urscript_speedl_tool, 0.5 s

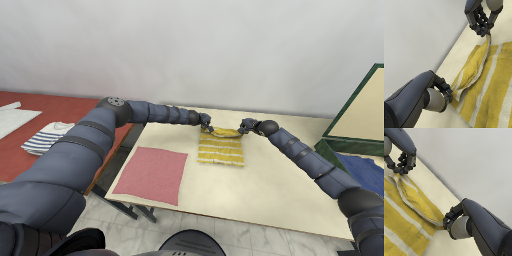R 294 542 507, 2 98 20, -7 -20 98, 0, tips 17 47 121, 21 57 126, 4 53 124, -13 50 122, -28 52 110. L 79 560 562, 3 98 20, -63 18 -76, 0, tips 16 -45 121, 20 -58 124, 4 -59 125, -13 -55 122, -27 -57 109. Base. Head 10 45. Camera 614, 0 71 71, 100 0 0

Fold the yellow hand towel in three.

speedl(in_tool([0.012, -0.044, 0.050, 0.09, 0.01, 0.04]), a=5) # right
rq_move(255) # right
set_thumb([0.000, 0.000, 0.000]) # right
set_index([0.000, 0.000, 0.000]) # right
set_middle([0.000, 0.000, 0.000]) # right
set_ring([0.000, 0.000, 0.000]) # right
set_little([0.000, 0.000, 0.000]) # right
speedl(in_tool([0.012, 0.022, 0.031, -0.08, 0.04, 0.03]), a=5) # left
rq_move(255) # left
set_thumb([0.000, 0.000, 0.000]) # left
set_index([0.000, 0.000, 0.000]) # left
set_middle([0.000, 0.000, 0.000]) # left
set_ring([0.000, 0.000, 0.000]) # left
set_little([0.000, 0.000, 0.000]) # left
set_base([0.000, 0.000, 0.000])
set_head([0.00, 0.00])
